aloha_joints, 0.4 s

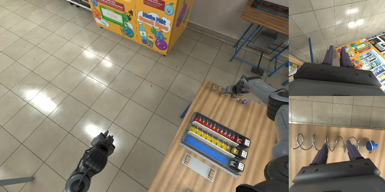R joints 25 62 -67 33 -29 3 -71, 317 -790 57, 17 -30 -94, -73 -68 9, 60. L joints -1 24 -35 119 -24 -67 -11, 418 66 220, 52 -25 -82, 85 25 46, 24. Torso joints 666. Base. Camera 214 -31 939, 39 -22 -90, -49 -87 0
[-0.015, 0.424, -0.606, 2.072, -0.423, -1.174, -0.184, 0.25, 0.442, 1.079, -1.172, 0.578, -0.514, 0.052, -1.235, 0.64, 0.666, 0.000, 0.000, 0.000]

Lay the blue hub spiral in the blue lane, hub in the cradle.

[-0.015, 0.424, -0.606, 2.072, -0.424, -1.174, -0.184, 0.25, 0.440, 1.081, -1.171, 0.582, -0.513, 0.052, -1.233, 0.43, 0.666, 0.000, 0.000, 0.000]
